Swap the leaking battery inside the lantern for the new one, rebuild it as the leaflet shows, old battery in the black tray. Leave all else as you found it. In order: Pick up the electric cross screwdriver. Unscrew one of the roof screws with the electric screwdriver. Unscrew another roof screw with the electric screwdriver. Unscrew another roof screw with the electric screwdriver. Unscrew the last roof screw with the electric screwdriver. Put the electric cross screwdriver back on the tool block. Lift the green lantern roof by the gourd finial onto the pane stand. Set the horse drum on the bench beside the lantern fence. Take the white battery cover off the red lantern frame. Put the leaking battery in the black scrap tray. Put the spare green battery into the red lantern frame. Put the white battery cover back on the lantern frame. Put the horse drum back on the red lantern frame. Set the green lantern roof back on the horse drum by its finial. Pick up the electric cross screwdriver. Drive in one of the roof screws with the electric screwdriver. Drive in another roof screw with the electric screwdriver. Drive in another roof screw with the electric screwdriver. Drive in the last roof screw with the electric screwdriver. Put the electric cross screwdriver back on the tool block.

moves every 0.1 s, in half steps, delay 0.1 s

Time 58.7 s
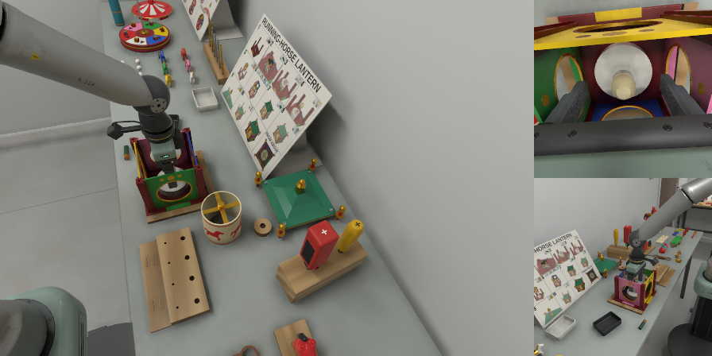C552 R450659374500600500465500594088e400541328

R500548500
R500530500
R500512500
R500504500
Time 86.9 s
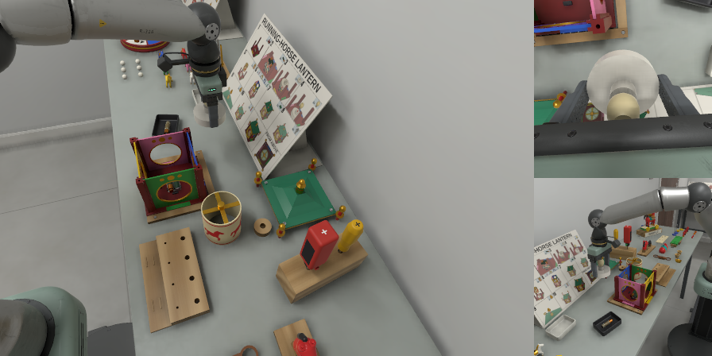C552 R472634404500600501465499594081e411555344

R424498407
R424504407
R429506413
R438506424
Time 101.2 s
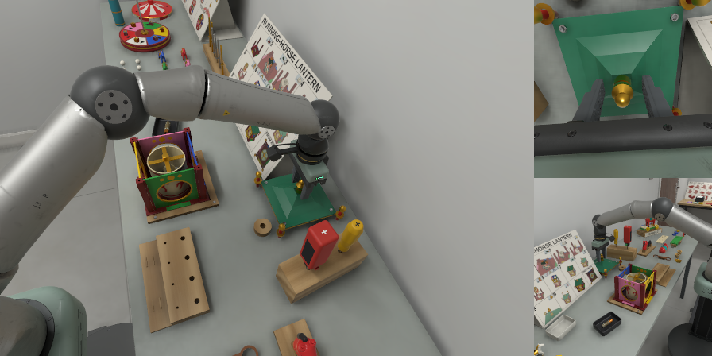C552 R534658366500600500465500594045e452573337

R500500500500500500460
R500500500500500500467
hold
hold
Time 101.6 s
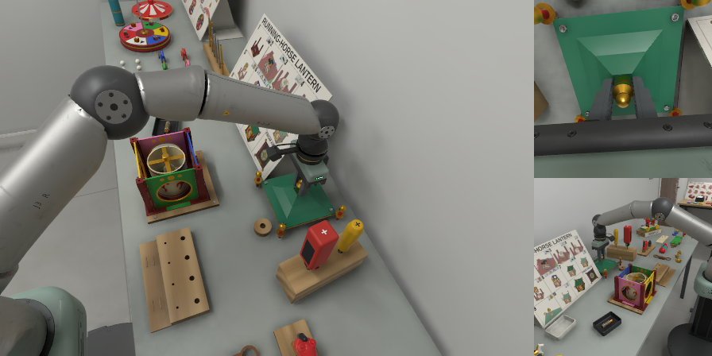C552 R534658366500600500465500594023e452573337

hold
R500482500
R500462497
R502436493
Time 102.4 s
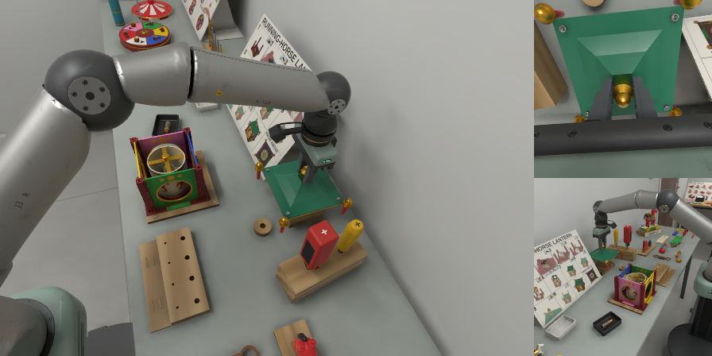C552 R533638362500600500465500594023e449565333

R435422469
R423426474
R417432479e421438472
R409442491
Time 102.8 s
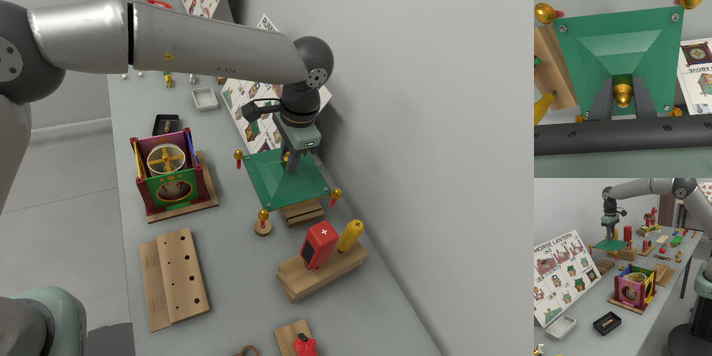C552 R519621356500600501465500594023e436550327

R400454503
R398470515
R395486528
R396496535
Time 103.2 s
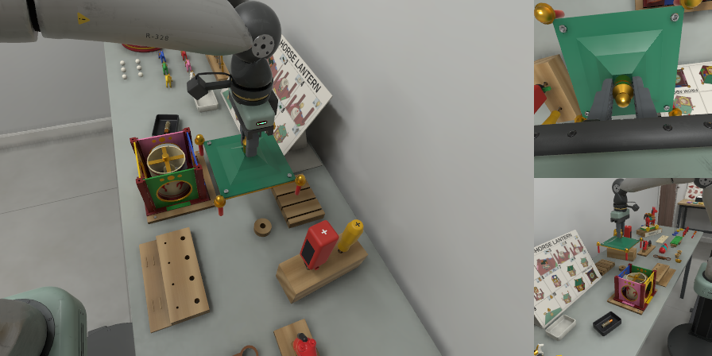C552 R497612357500600500465500594023e419538319

R396498538
R396498538
R396498538
R400498537
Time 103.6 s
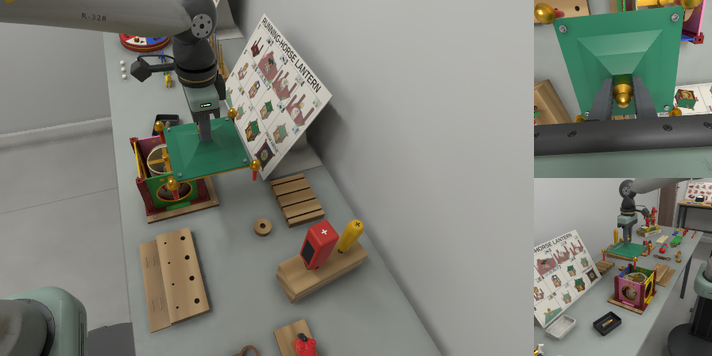C552 R474612365500600500465500594023e406532311

R405500536
R416508531
R433516526
R456536516
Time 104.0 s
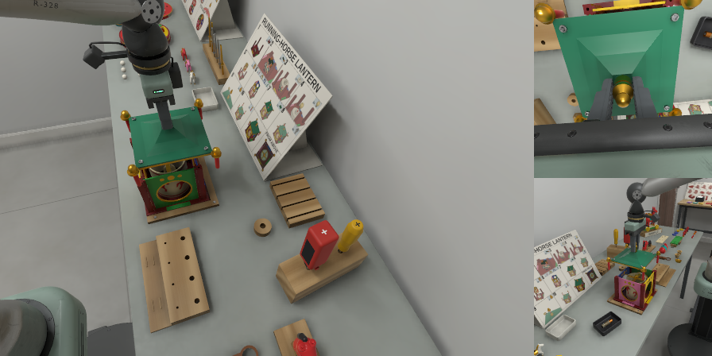C552 R454614373500600500465500594023e399530306

R480554507
R494552502
R498536501
R500518500
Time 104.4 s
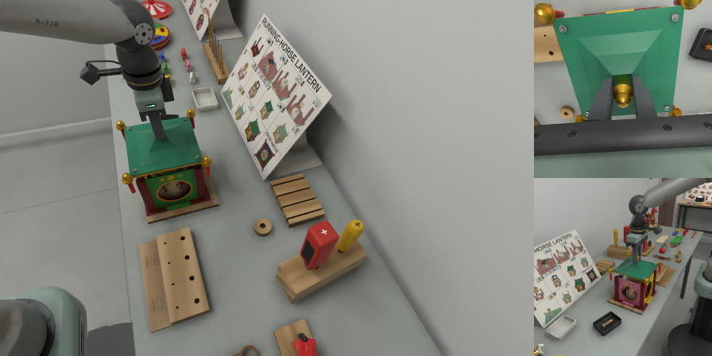C552 R450624374500600500465500594023e398531308

hold
hold
hold
R500504500
R500510500
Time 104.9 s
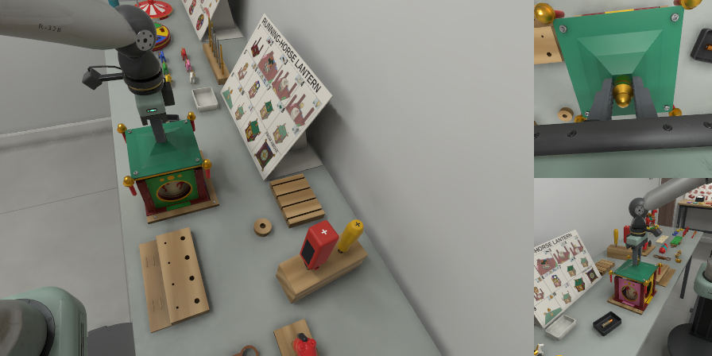C552 R450625374500600500465500594023e398531309

R498512501
R500512500
R500508500
R500504500
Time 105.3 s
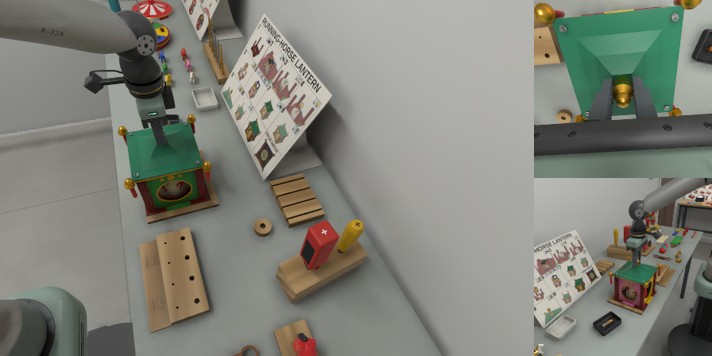C552 R450628374500600500465500594023e398531311

hold
hold
R500496500
R500492500
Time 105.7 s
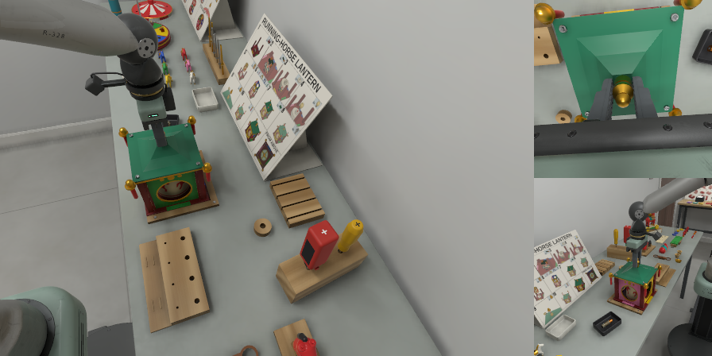C552 R450629374500600500465500594023e398532311

R500496500
R500504500
R500506500
hold
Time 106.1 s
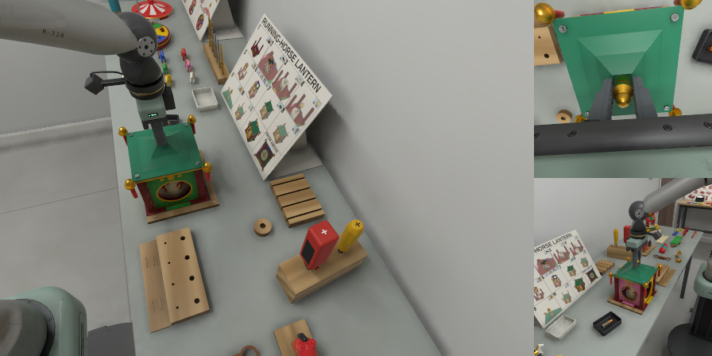C552 R450628374500600500465500594023e398532311

R500494500
R500492500
R500498500
R500504500
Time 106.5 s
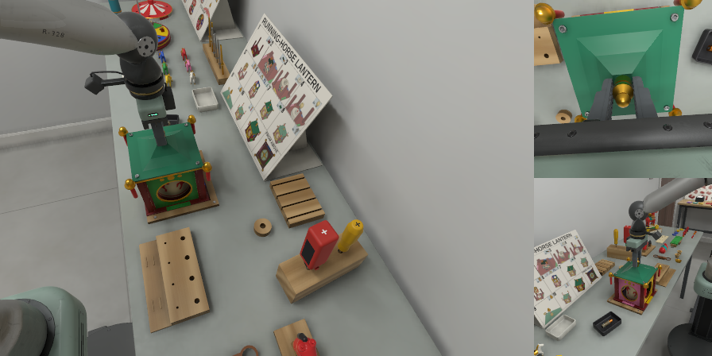C552 R450628374500600500465500594023e398531311

hold
hold
R500502500
R500506500
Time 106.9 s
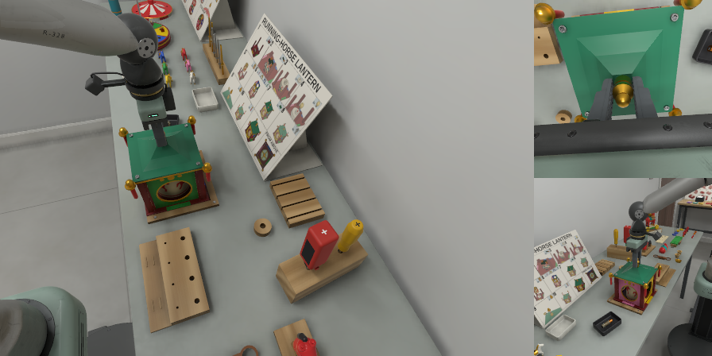C552 R450629374500600500465500594023e398532311

R500508500
R500506500
hold
hold
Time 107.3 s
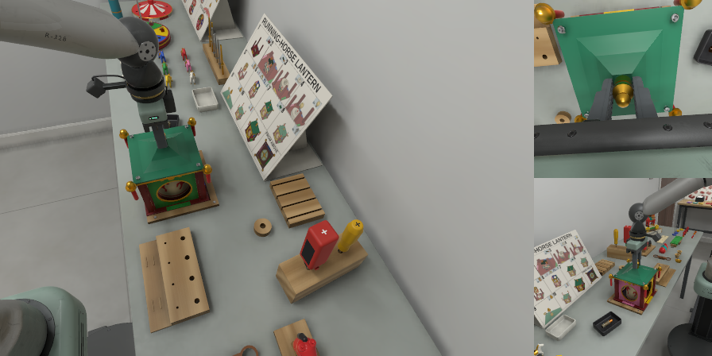C552 R450630374500600500465500594023e398532312

R500500500
hold
hold
R500500500500500500522
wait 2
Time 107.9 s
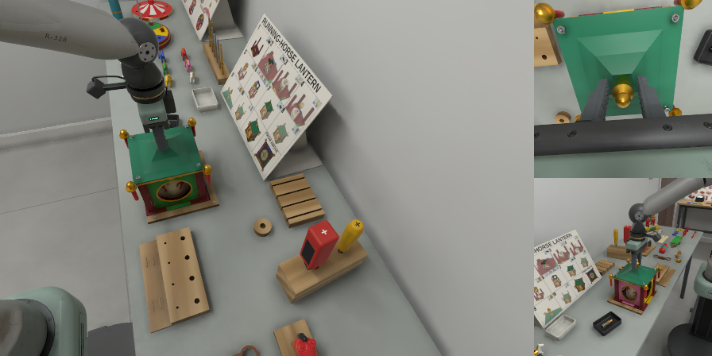C552 R450630374500600500465500594045e398532312

hold
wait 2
R500482500
R502458499
R502430496
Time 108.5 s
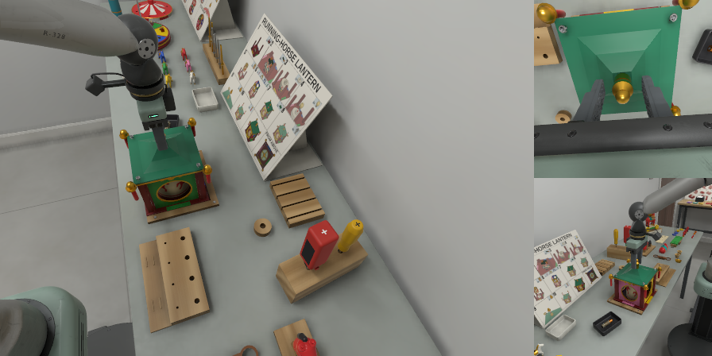C552 R450627375500600500465500594045e398532311

R506410495
R523402481500498500500
R546410464500496500505
R571440445498496501500
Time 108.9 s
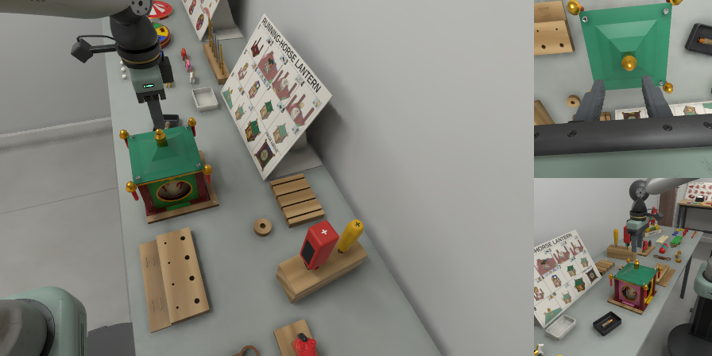C552 R454608371500600501464500593045e399529303

R585474433498496501506
R593498427500494500500
R594506426500494500504
R594510426499494498500
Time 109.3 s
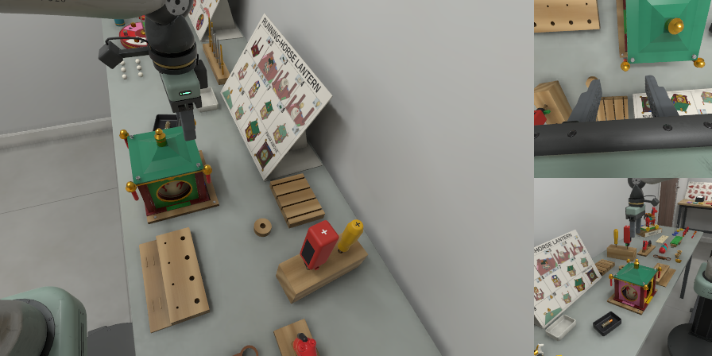C552 R472603356500600501461499592057e404528299

R594512426499496498503
R594510426500496500500
R593512427500494500503e541516533
R594510426499494498500
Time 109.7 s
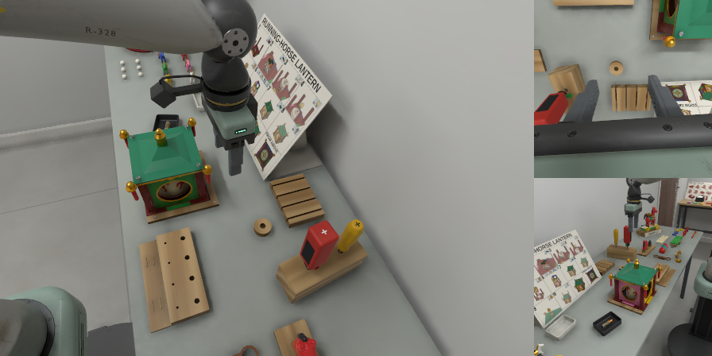C552 R493605340499600500457499590063e411530303

R594510426499494498504
R594512426
R593510427500496500500
R585510433500494500500
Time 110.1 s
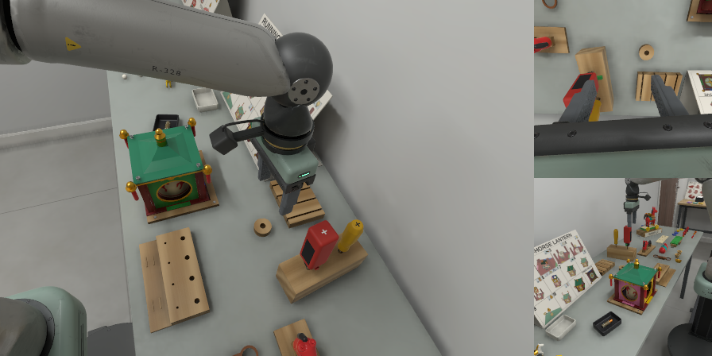C552 R514607324499600500454500589067e424535310

R573510441500496497504
R555506456500498497500
R536504472
R518502487500498500500
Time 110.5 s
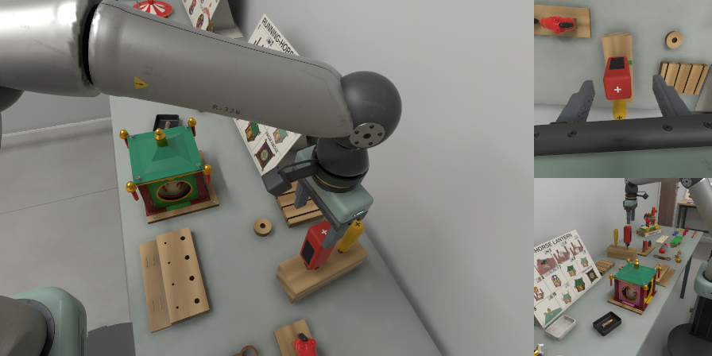C552 R529609312500600500451500587071e438541310

R506500495
hold
R500500500
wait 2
R512514505500502500500
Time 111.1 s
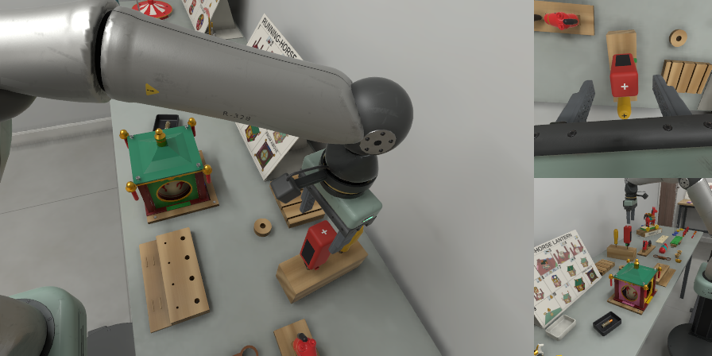C552 R530609311500600500450500587071e440542310

R523530512500504500500
R522550510
R511566507500502500500
R505580503
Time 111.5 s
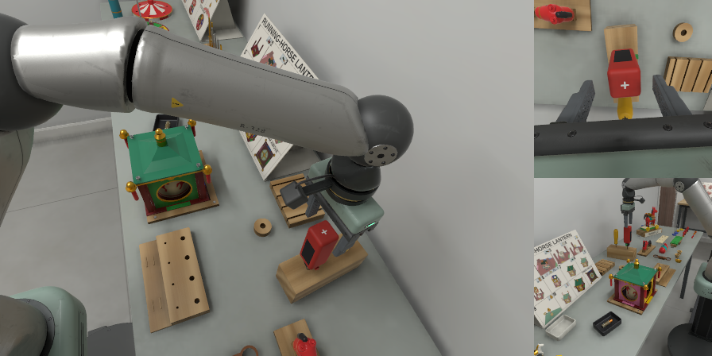C552 R534617313500600500452500588071e444546312

R501584502
R500568500
R500546500e506514513
R499522498
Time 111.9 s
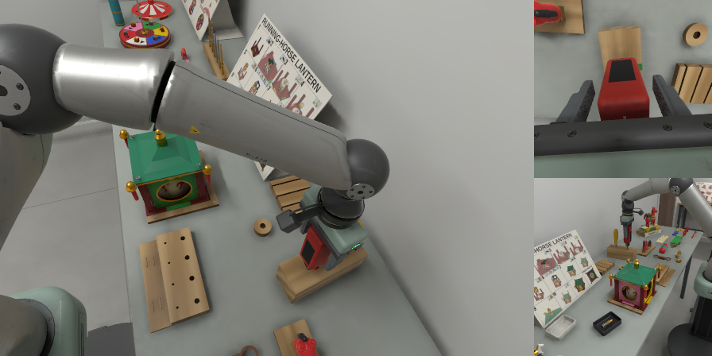C552 R534633313499600500452500588071e447549315

hold
hold
R500500500500500500460
R500500500500500500460
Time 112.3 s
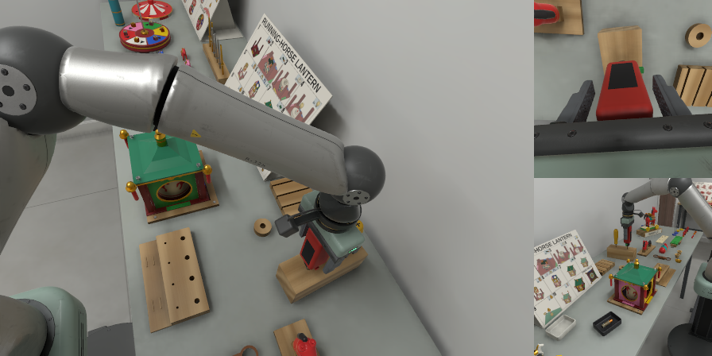C552 R534635313500600500452500588071e447550316

R500500500500500500460
R500500500500500500490
R500500503500500500490
R498500501500500500490
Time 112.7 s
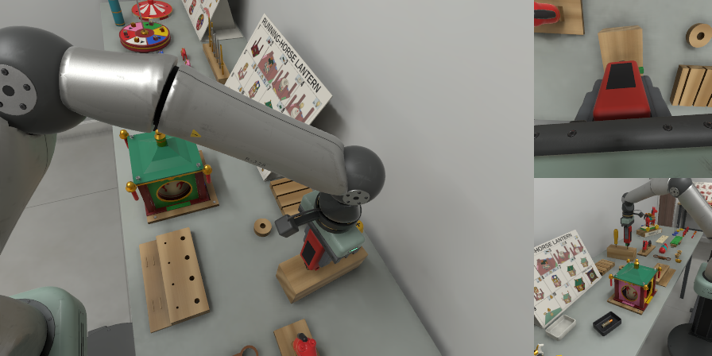C552 R534635313500600500452500588042e447550316

hold
R500500500
hold
hold
